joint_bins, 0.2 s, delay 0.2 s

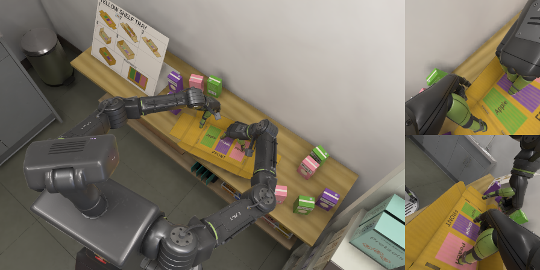R joints 60 25 -65 50 103 -69 -80, 563 -137 831, 0 6 -100, 0 100 6, 59, tips 15 -3 125, 15 99 126, 6 44 74, -9 41 66, -21 39 59. L joints 67 6 -76 57 47 -65 40, 606 -4 857, -17 5 -98, -96 22 18, 62, tips 15 6 124, 15 -100 125, 6 -43 74, -10 -40 66, -21 -39 59. Torso joints 458. Base. Camera -56 -364 2116, 41 24 -88, 49 -87 -1

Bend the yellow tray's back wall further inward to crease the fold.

123 145 117 179 98 153 165 164 128 128 128 129 128 128 128 128 128 128 128 128 128 128 128 128 125 128 124 128 130 127 165 128 128 128 128 128 128 128 128 128 128 128 128 128 128 128 128 128 128 128
